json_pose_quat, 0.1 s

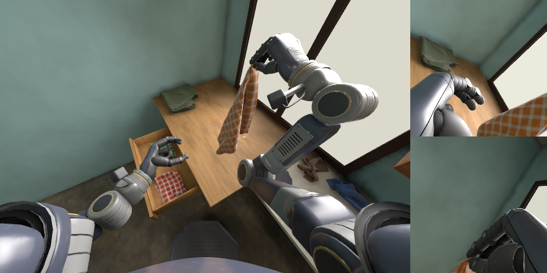R 511 -144 1332, 77 28 -57, 54 19 82, 0, tips 13 41 124, 22 50 126, 4 45 124, -13 47 122, -27 49 109. L 356 80 1121, 41 -89 -21, -91 -42 0, 52, tips 15 -13 124, 23 -80 125, 6 -80 126, -10 -40 66, -22 -39 60. Base. Head 0 52. Camera 106 -1 1507, 62 0 -79, 0 -100 0
{"right": {"position": [0.511, -0.144, 1.332], "rotation": [0.266, 0.509, 0.725, 0.380], "gripper": 0.000, "thumb": [0.013, 0.041, 0.124], "index": [0.022, 0.050, 0.126], "middle": [0.004, 0.045, 0.124], "ring": [-0.013, 0.047, 0.122], "little": [-0.027, 0.049, 0.109]}, "left": {"position": [0.356, 0.080, 1.121], "rotation": [0.337, 0.656, -0.419, 0.531], "gripper": 0.052, "thumb": [0.015, -0.013, 0.124], "index": [0.023, -0.080, 0.125], "middle": [0.006, -0.080, 0.126], "ring": [-0.010, -0.040, 0.066], "little": [-0.022, -0.039, 0.060]}, "base": [0.000, 0.000, 0.000], "head": [0.001, 0.906]}

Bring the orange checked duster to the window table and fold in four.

{"right": {"position": [0.513, -0.141, 1.331], "rotation": [0.265, 0.508, 0.726, 0.380], "thumb": [0.020, 0.078, 0.104], "index": [0.018, 0.027, 0.114], "middle": [0.005, 0.036, 0.119]}, "left": {"position": [0.358, 0.082, 1.120], "rotation": [0.337, 0.656, -0.418, 0.530], "gripper": 0.053, "index": [0.023, -0.081, 0.125], "middle": [0.006, -0.081, 0.126], "little": [-0.021, -0.040, 0.059]}}
